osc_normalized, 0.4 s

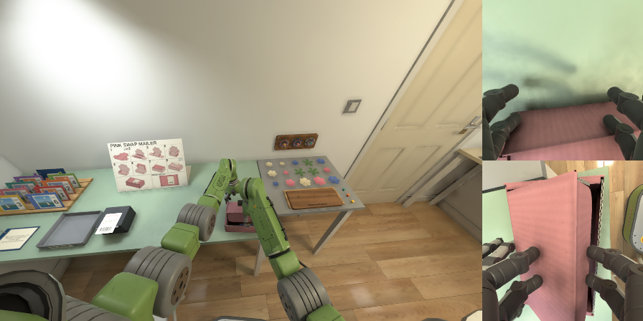R 532 -7 114, 22 1 -98, -98 -4 -22, 51, tips 19 -33 146, 18 34 146, -18 34 146, -18 -32 146. L 649 50 46, -2 -21 -98, 2 -98 21, 100, tips 18 58 147, 18 -58 147, -18 -58 147, -18 58 147. Base. Camera 118 6 802, 75 5 -66, 6 -100 0

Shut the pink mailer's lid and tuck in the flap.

[-0.049, -0.002, -0.117, -0.003, -0.052, 0.012, 0.18, -0.001, -0.008, -0.002, 0.000, 0.000, 0.000, 0.000, 0.000, 0.000, 0.000, -0.008, 0.004, -0.002, 0.000, 0.002, 0.000, 0.000, 0.000, -0.59, 0.000, 0.000, 0.000, 0.000, 0.000, 0.000, 0.000, 0.001, 0.006, 0.000, 0.000, 0.000, 0.000, 0.000, 0.000]
